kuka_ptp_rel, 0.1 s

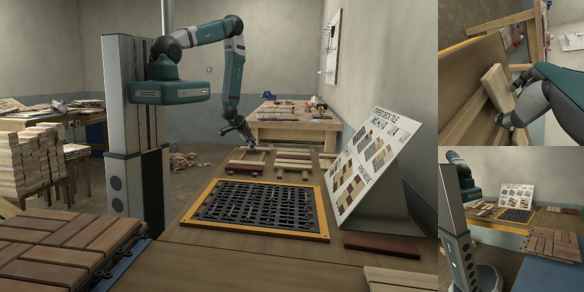R joints -69 64 124 -57 -48, 240 427 28, 54 16 -83, -27 96 0, 35, tips 15 12 124, 15 81 126, 6 44 75. Torso joints 806. Base. Camera 803 -958 366, -47 86 -22, 88 48 0

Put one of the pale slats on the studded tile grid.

PTP_REL {A1 0.00, A2 0.01, A3 -0.04, A4 0.05, A5 0.00}
GRIP(34.2)
SET_thumb({thumb_x 0.0, thumb_y 3.6, thumb_z 0.0})
SET_index({index_x 0.6, index_y -2.7, index_z 0.5})
